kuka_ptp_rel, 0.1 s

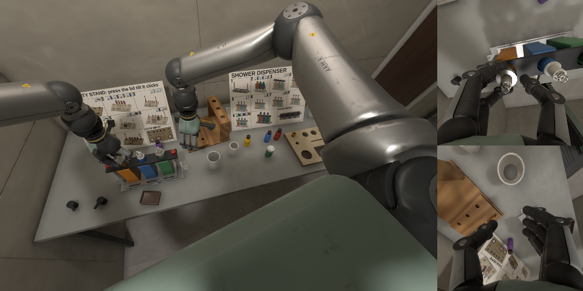R joints 100 22 -117 92 -67 9 18, 550 -123 167, -1 0 -100, -77 63 0, 44, tips 0 -32 145, 23 30 147, 0 30 147, -23 30 147. L joints 106 22 -128 89 -58 15 -141, 580 165 172, 1 0 -100, -46 -89 0, 40, tips 0 26 144, 23 -13 147, 0 -32 147, -23 0 141. Torso joints 828. Base. Head -26 55. Camera 122 -31 743, 51 -25 -82, -43 -90 0

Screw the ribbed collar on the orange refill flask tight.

R: PTP_REL {A1 -0.02, A2 -0.11, A3 -0.01, A4 -0.12, A5 -0.02, A6 0.04, A7 -0.01}
R: GRIP(43.9)
L: PTP_REL {A1 -0.03, A2 0.03, A3 -0.03, A4 -0.07, A5 0.04, A6 0.03, A7 -0.09}
L: GRIP(58.0)
L: SET_index({index_x 0.0, index_y -5.4, index_z -0.1})
L: SET_middle({middle_x 0.0, middle_y -1.2, middle_z -0.2})
L: SET_ring({ring_x 0.0, ring_y -11.3, ring_z 0.3})
